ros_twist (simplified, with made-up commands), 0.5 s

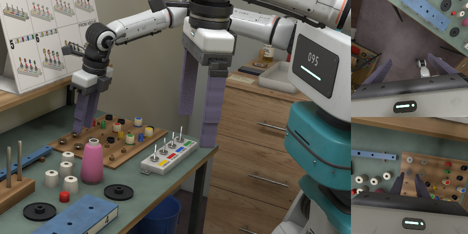R 618 -326 78, 12 -10 -99, -63 -78 0, 37. L 497 290 342, 0 0 -100, 0 -100 0, 128. Camera 775 1157 696, -25 -90 -36, -97 23 11

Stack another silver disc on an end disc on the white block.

right_twist: {linear: {x: 0.011, y: 0.002, z: -0.041}, angular: {x: 0.00, y: 0.00, z: 0.00}}
right_gripper: {position: 0.037}
left_twist: {linear: {x: 0.000, y: 0.000, z: 0.000}, angular: {x: 0.00, y: 0.00, z: 0.00}}
left_gripper: {position: 0.128}
